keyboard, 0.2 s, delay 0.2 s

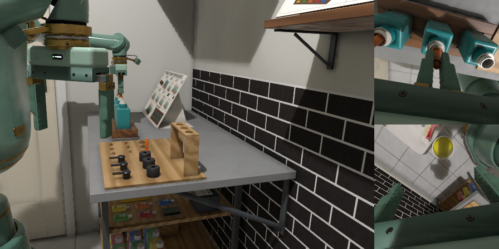R -178 118 460, -1 100 0, -96 0 29, 110. L -298 180 1370, 1 100 0, 31 0 -95, 11. Base. Camera 375, 1 23 97, 100 -3 0

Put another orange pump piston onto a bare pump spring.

L> f2 s1 x11
